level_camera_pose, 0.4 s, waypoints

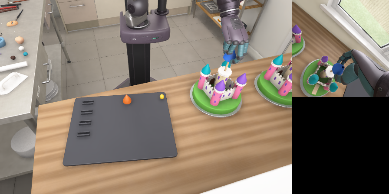R 301 447 580, 0 100 0, 30 0 -95, 38, tips 15 17 124, 24 71 126, 6 71 125, -10 42 57, -22 41 51. Camera 678, -1 76 65, 100 1 0
R575612395500600500530500405038t500500500i500500500m500500500r500500500l500500500

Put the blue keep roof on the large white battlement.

R575615394503600503530502405024t501509499i499494499m500495498r500499501
